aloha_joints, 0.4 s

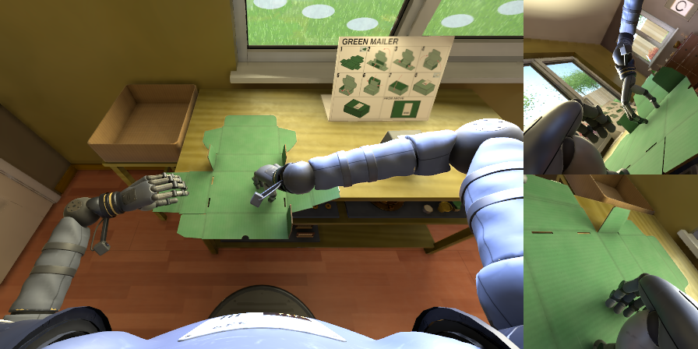R joints 80 29 -112 113 32 -53 75, 459 -9 17, 0 1 -100, 83 56 1, 45, tips 15 18 124, 21 79 126, 4 78 125, -12 80 122, -27 82 109. L joints -11 36 9 98 123 -71 -103, 419 241 62, 42 -66 -62, -3 67 -74, 50, tips 15 -14 124, 21 -80 125, 4 -80 125, -12 -80 122, -28 -82 109. Torso joints 604. Base. Head 0 54. Camera 121 0 586, 58 0 -81, 0 -100 0
[-0.194, 0.628, 0.154, 1.719, 2.155, -1.242, -1.801, 0.53, 0.015, -0.014, 0.124, 0.021, -0.080, 0.125, 0.004, -0.080, 0.125, -0.012, -0.080, 0.122, -0.028, -0.082, 0.109, 1.404, 0.509, -1.962, 1.981, 0.556, -0.916, 1.310, 0.47, 0.015, 0.018, 0.124, 0.021, 0.079, 0.126, 0.004, 0.078, 0.125, -0.012, 0.080, 0.122, -0.027, 0.082, 0.109, 0.604, 0.000, 0.000, 0.000, 0.001, 0.950]

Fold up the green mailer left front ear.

[-0.363, 0.607, 0.228, 1.737, 2.191, -1.295, -1.914, 0.52, 0.015, -0.015, 0.124, 0.021, -0.080, 0.125, 0.004, -0.079, 0.126, -0.012, -0.080, 0.122, -0.027, -0.081, 0.109, 1.392, 0.503, -1.973, 1.964, 0.556, -0.913, 1.307, 0.51, 0.015, 0.016, 0.125, 0.021, 0.079, 0.126, 0.004, 0.079, 0.125, -0.012, 0.080, 0.122, -0.027, 0.081, 0.109, 0.603, 0.000, 0.000, 0.000, 0.002, 0.949]
